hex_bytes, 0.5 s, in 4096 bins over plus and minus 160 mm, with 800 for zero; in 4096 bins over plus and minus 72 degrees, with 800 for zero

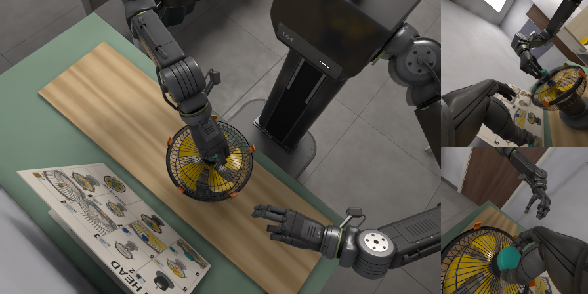R 53 719 289, 0 100 0, 62 0 -78, 39, tips 13 13 105, 20 64 105, 5 64 105, -8 35 47, -18 35 43. L 176 705 128, -53 82 20, 77 57 -29, 69, tips 13 2 104, 20 -80 105, 5 -80 106, -8 -34 55, -18 -33 50. Base. Camera 947, 9 92 38, 100 -10 0

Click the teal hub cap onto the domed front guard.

7F17F1873800800800B2A800800800800800800800800800800800800800800800800800800800800800221800800800800800800800800800800800800800800800800800800
